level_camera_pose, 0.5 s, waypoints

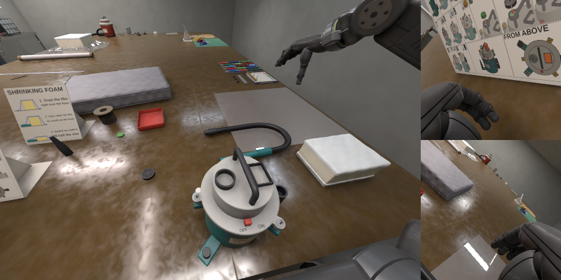R 244 148 466, -10 97 23, -38 -25 89, 81, tips 13 -10 103, 18 89 104, 3 90 105, -11 90 102, -24 88 86. L -809 496 132, -1 100 -1, 95 0 -32, 36, tips 13 -15 104, 20 -64 105, 5 -63 105, -8 -34 56, -18 -33 50. Base. Head -11 43. Camera 566, 0 69 72, 100 0 0
R561537366490597523462475589081t500500500i500500500m500500500r500500500l500500500 L298624283499600499595500468036t500500500i500500500m500500500r500500500l500500500 B500500500 E500500

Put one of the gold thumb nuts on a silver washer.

R560535363490597524462474589081 L297624281500600500595500468036i500499500l500499500 B418533498
